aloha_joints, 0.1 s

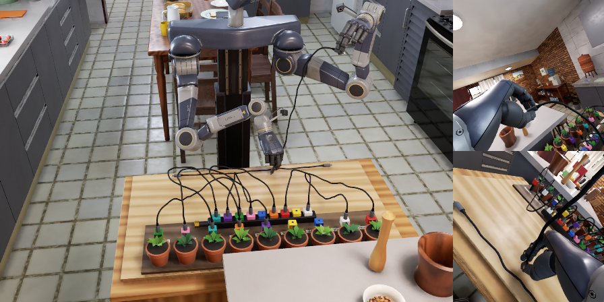R joints -4 41 -69 102 7 -93 60, 383 118 60, 1 5 -100, 95 32 2, 3, tips 15 34 124, 24 49 125, 6 56 125, -10 40 66, -21 39 59. L joints 58 84 -9 90 94 -87 8, 452 294 557, 50 -56 -66, -66 25 -71, 6, tips 15 -36 124, 24 -57 125, 7 -58 125, -10 -43 56, -22 -42 51. Torso joints 625. Base. Camera 1816 -194 1125, -82 7 -56, 9 100 -2
[1.019, 1.470, -0.163, 1.570, 1.649, -1.521, 0.133, 0.07, 0.015, -0.036, 0.124, 0.024, -0.057, 0.125, 0.007, -0.058, 0.125, -0.010, -0.043, 0.056, -0.022, -0.042, 0.051, -0.078, 0.708, -1.198, 1.781, 0.122, -1.631, 1.052, 0.03, 0.015, 0.034, 0.124, 0.024, 0.049, 0.125, 0.006, 0.056, 0.125, -0.010, 0.040, 0.066, -0.021, 0.039, 0.059, 0.625, 0.000, 0.000, 0.000]

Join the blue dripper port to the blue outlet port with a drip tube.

[1.019, 1.471, -0.163, 1.570, 1.649, -1.521, 0.133, 0.00, 0.017, -0.054, 0.118, 0.022, -0.048, 0.122, 0.006, -0.050, 0.122, -0.011, -0.043, 0.056, -0.022, -0.042, 0.051, -0.079, 0.709, -1.197, 1.781, 0.123, -1.631, 1.053, 0.00, 0.015, 0.042, 0.123, 0.023, 0.047, 0.124, 0.006, 0.052, 0.124, -0.010, 0.040, 0.064, -0.021, 0.039, 0.057, 0.625, 0.000, 0.000, 0.000]
